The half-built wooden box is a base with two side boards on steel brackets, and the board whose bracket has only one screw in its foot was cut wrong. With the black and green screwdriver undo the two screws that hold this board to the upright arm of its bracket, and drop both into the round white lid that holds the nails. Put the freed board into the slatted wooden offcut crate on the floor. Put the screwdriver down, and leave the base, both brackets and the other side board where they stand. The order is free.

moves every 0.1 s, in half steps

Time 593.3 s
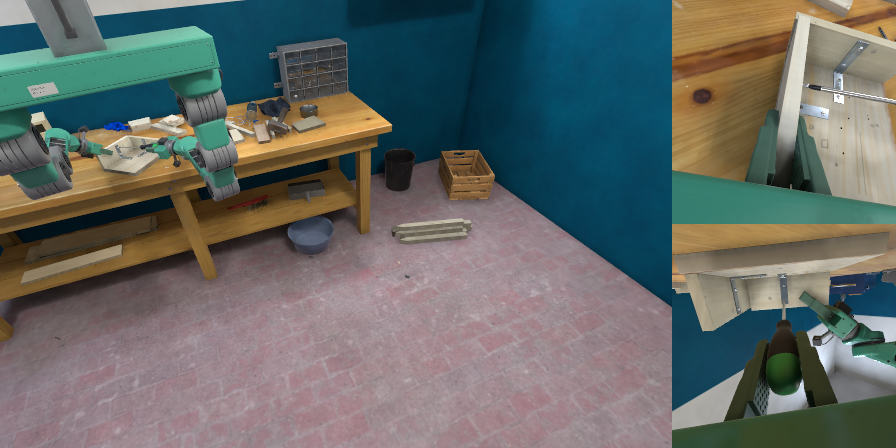C539 R270678621406511532471527408027e385671523 L220688629524564573595501468014e256632505

R495500503613488460500
R496500501615488458500
R496498501613488460500
R496498501613488460500
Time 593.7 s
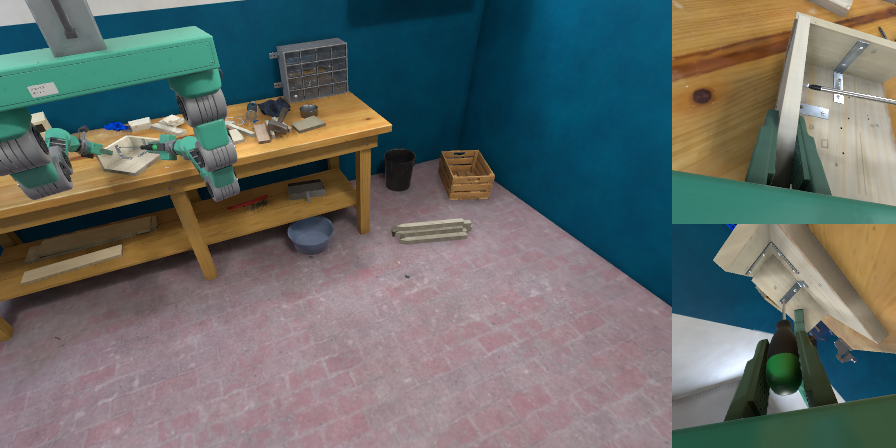C539 R270678621406511531496590456027e385671523 L221688629524564573595501468014e256632505

R495498503613486460500
R495500503606488463500
R496498501570492476500
R494498501528498490500
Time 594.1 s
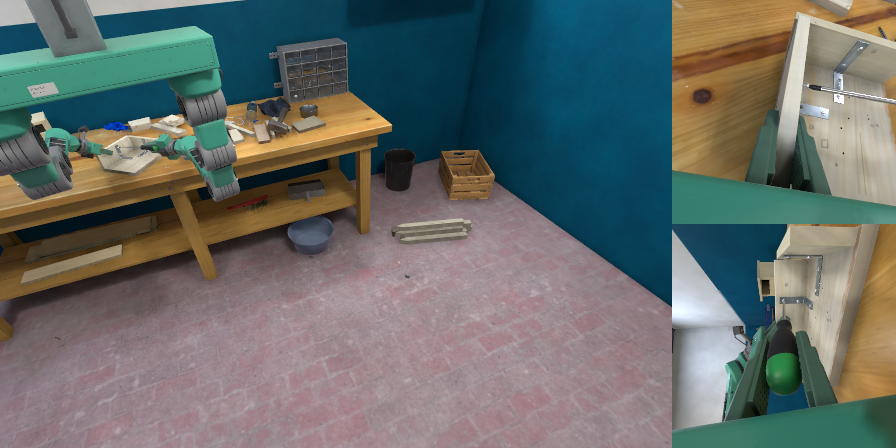C539 R271678621405511530519596523027e384671524 L221688629524564573595501468014e256632505

hold
hold
hold
R498500500 L509512493498504498500
R502500498493502503500 L507512495498502498500
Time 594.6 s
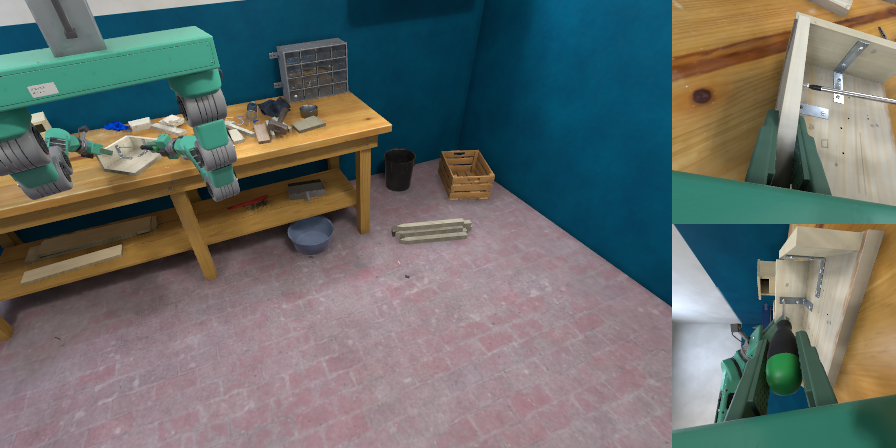C539 R271678621406512531520595524027e384671524 L220688629524564573595500468014e256632505

R502500498457506516500 L505512495
R502500498417512531500
R502500498395514540500
R500500498391516541500
